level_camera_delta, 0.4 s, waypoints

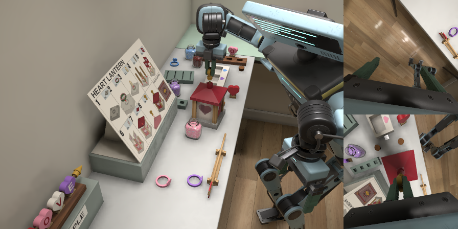R 137 648 1108, 1 100 1, 91 -1 -41, 11. L 282 621 494, 0 100 0, -22 0 97, 110. Base. Camera 889, -2 61 79, 100 3 0

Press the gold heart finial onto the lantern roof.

R502507502500500500489 L500500500 B500500500
